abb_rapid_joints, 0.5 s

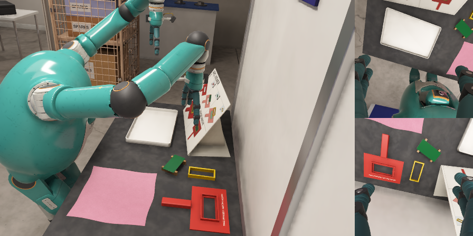R joints 118 70 -68 87 -73 108 135, 516 -244 309, 0 0 -100, -4 100 0, 125, tips 0 -72 146, 12 70 147, -12 70 147. L joints 136 60 -66 89 -58 115 -20, 421 124 424, 0 0 -100, 0 -100 0, 126, tips 0 75 145, 12 -74 147, -12 -74 147. Torso joints 430. Base. Camera 304 -1091 773, 17 85 -50, 99 -16 6
T_ROB_R: MoveAbsJ [118.0,70.2,-68.1,87.2,-72.9,107.6,134.9], vmax, fine, tool0;
T_ROB_R: g_MoveTo 124.8;
T_ROB_R: Set_thumb [0.0,-71.7,145.9];
T_ROB_R: Set_index [11.5,70.2,147.1];
T_ROB_R: Set_middle [-11.5,70.2,147.1];
T_ROB_L: MoveAbsJ [136.3,59.6,-66.3,89.2,-57.7,114.8,-19.6], vmax, fine, tool0;
T_ROB_L: g_MoveTo 126.1;
T_ROB_L: Set_thumb [0.0,75.1,145.4];
T_ROB_L: Set_index [11.5,-74.0,146.6];
T_ROB_L: Set_middle [-11.5,-74.0,146.6];
Set_torso [429.7];
Set_base [0.0,0.0,0.0];

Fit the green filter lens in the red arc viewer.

T_ROB_R: MoveAbsJ [109.1,70.2,-71.2,100.4,-77.1,94.6,120.4], vmax, fine, tool0;
T_ROB_R: g_MoveTo 88.6;
T_ROB_R: Set_thumb [0.0,-55.3,145.6];
T_ROB_R: Set_index [11.5,47.8,146.8];
T_ROB_R: Set_middle [-11.5,47.8,146.8];
T_ROB_L: MoveAbsJ [136.5,59.6,-66.3,89.2,-57.6,115.0,-19.6], vmax, fine, tool0;
Set_torso [428.8];
Set_base [-0.2,0.2,0.0];
